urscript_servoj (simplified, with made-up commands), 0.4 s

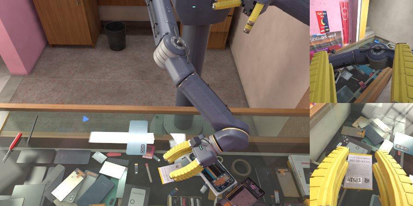R joints 81 6 -114 40 97 -125 -12, 779 -309 44, 8 -86 -51, -100 -9 0, 48. L joints 74 31 -59 142 50 -67 -93, 471 -66 412, 51 -86 -7, -84 -51 19, 110. Camera 1160 -427 798, -67 11 -74, 16 99 0
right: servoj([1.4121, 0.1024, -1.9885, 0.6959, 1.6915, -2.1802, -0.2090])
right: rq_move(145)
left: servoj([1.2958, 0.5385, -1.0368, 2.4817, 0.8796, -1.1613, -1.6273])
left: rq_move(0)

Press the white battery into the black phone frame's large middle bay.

right: servoj([1.4045, 0.0972, -1.9897, 0.6831, 1.6770, -2.1649, -0.2216])
right: rq_move(147)
left: servoj([1.2954, 0.5390, -1.0366, 2.4814, 0.8796, -1.1596, -1.6285])
